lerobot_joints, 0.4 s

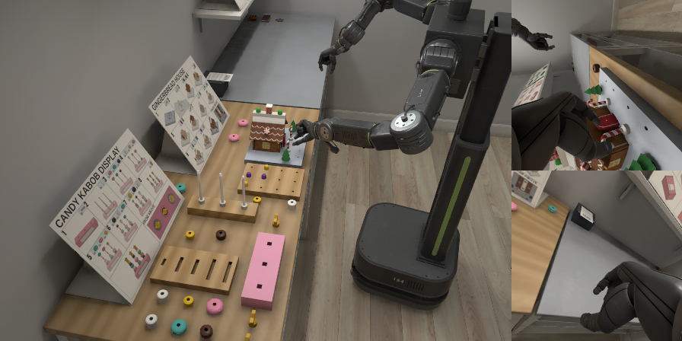R joints 97 38 -110 119 50 -81 105, 499 -116 163, 0 0 -100, 97 -26 0, 20, tips 13 17 105, 13 62 106, 5 36 62, -8 34 56, -18 33 50. L joints -2 78 -29 114 -113 9 116, 479 322 81, 74 16 -65, -22 98 -1, 16, tips 13 -19 105, 13 -59 106, 5 -36 62, -9 -34 55, -18 -34 49. Torso joints 740. Base. Camera 80 1582 969, 32 -72 -62, -92 -40 -1
{"right_j1.pos": 97.3, "right_j2.pos": 37.6, "right_j3.pos": -109.9, "right_j4.pos": 119.4, "right_j5.pos": 50.2, "right_j6.pos": -80.5, "right_j7.pos": 104.7, "right_grip.pos": 25, "right_thumb_x.pos": 12.8, "right_thumb_y.pos": 16.7, "right_thumb_z.pos": 104.8, "right_index_x.pos": 13.0, "right_index_y.pos": 62.3, "right_index_z.pos": 105.7, "right_middle_x.pos": 5.4, "right_middle_y.pos": 36.3, "right_middle_z.pos": 61.8, "right_ring_x.pos": -8.3, "right_ring_y.pos": 33.6, "right_ring_z.pos": 55.5, "right_little_x.pos": -17.6, "right_little_y.pos": 32.9, "right_little_z.pos": 50.0, "left_j1.pos": -1.6, "left_j2.pos": 78.3, "left_j3.pos": -28.5, "left_j4.pos": 114.4, "left_j5.pos": -112.6, "left_j6.pos": 9.5, "left_j7.pos": 115.8, "left_grip.pos": 20, "left_thumb_x.pos": 12.5, "left_thumb_y.pos": -19.0, "left_thumb_z.pos": 104.7, "left_index_x.pos": 13.0, "left_index_y.pos": -59.4, "left_index_z.pos": 105.6, "left_middle_x.pos": 4.9, "left_middle_y.pos": -36.4, "left_middle_z.pos": 61.8, "left_ring_x.pos": -8.6, "left_ring_y.pos": -34.1, "left_ring_z.pos": 55.1, "left_little_x.pos": -18.4, "left_little_y.pos": -33.9, "left_little_z.pos": 48.8, "t1.pos": 740.0, "forward.pos": 0.0, "left.pos": 0.0, "turn_left.pos": 0.0}

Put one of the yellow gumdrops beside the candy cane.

{"right_j1.pos": 97.3, "right_j2.pos": 37.6, "right_j3.pos": -109.9, "right_j4.pos": 119.3, "right_j5.pos": 50.2, "right_j6.pos": -80.5, "right_j7.pos": 104.7, "right_grip.pos": 25, "right_thumb_x.pos": 12.6, "right_thumb_y.pos": 16.8, "right_thumb_z.pos": 104.8, "right_index_x.pos": 13.0, "right_index_y.pos": 62.3, "right_index_z.pos": 105.7, "right_middle_x.pos": 5.4, "right_middle_y.pos": 36.3, "right_middle_z.pos": 61.9, "right_ring_x.pos": -8.3, "right_ring_y.pos": 33.6, "right_ring_z.pos": 56.0, "right_little_x.pos": -18.2, "right_little_y.pos": 32.9, "right_little_z.pos": 49.6, "left_j1.pos": 19.0, "left_j2.pos": 74.5, "left_j3.pos": -29.1, "left_j4.pos": 92.0, "left_j5.pos": -75.9, "left_j6.pos": 44.5, "left_j7.pos": 100.3, "left_grip.pos": 20, "left_thumb_x.pos": 12.6, "left_thumb_y.pos": -19.1, "left_thumb_z.pos": 104.7, "left_index_x.pos": 12.1, "left_index_y.pos": -59.1, "left_index_z.pos": 105.5, "left_middle_x.pos": 4.8, "left_middle_y.pos": -36.6, "left_middle_z.pos": 62.1, "left_ring_x.pos": -8.7, "left_ring_y.pos": -33.8, "left_ring_z.pos": 54.5, "left_little_x.pos": -18.2, "left_little_y.pos": -34.0, "left_little_z.pos": 48.8, "t1.pos": 739.8, "forward.pos": 0.0, "left.pos": 0.0, "turn_left.pos": 0.0}
